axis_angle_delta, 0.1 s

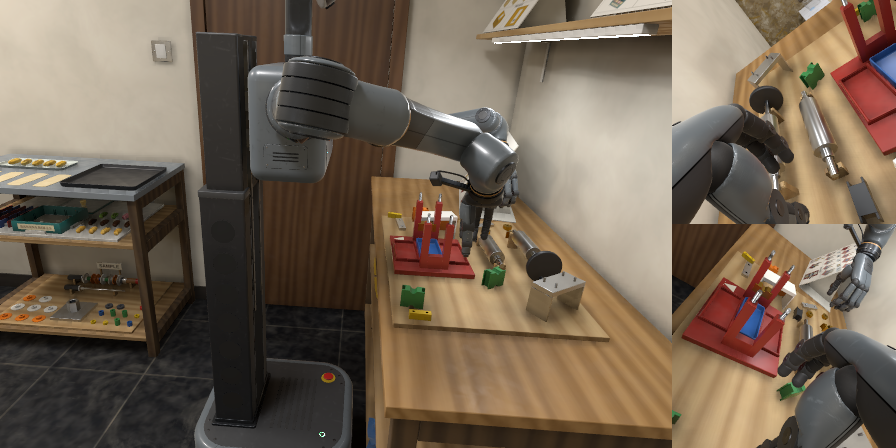R 439 -213 923, 1 0 -100, 26 97 1, 71, tips 17 3 124, 28 90 125, 6 90 125, -17 90 121. L 604 178 893, 0 0 -100, -19 98 0, 42, tips 17 -18 124, 26 -76 125, 6 -76 125, -15 -77 121. Base. Camera 200 -1069 1283, -4 93 -37, 100 6 4

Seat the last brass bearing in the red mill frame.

right position: 0.0 0.0 0.0; rotation: 0.77 0.62 0.14 0.1; gripper: 7.1; thumb: 0.0 0.0 0.0; index: 0.0 -0.1 0.0; middle: 0.0 0.0 0.0; ring: 0.0 0.0 0.0
left position: 5.0 1.6 -2.3; rotation: 0.00 0.00 1.00 3.0; gripper: 4.2; thumb: 0.0 0.0 0.0; index: 0.0 0.0 0.0; middle: 0.0 0.1 0.0; ring: 0.0 0.0 0.0
base: 0.0 0.0 0.0
